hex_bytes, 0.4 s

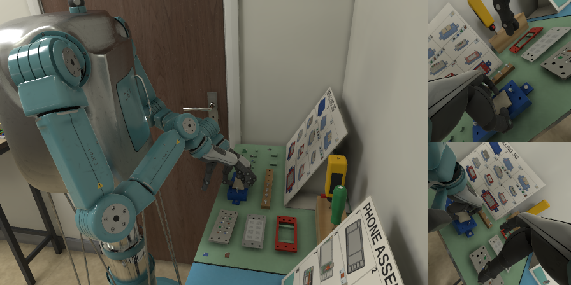R 2 506 740, 0 100 0, 99 0 12, 96, tips 15 -12 123, 21 106 124, 4 106 125. L 50 604 865, 1 100 -5, -97 2 23, 21, tips 17 -21 107, 17 -71 108, 7 -44 65. Base. Camera 624, -3 45 89, 100 6 0

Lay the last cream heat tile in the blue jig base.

80080080080080080000080183F80D8007C080D8007BA8007FC7FF816800800800CF47F681880C7F77DE8088007F3801800800800
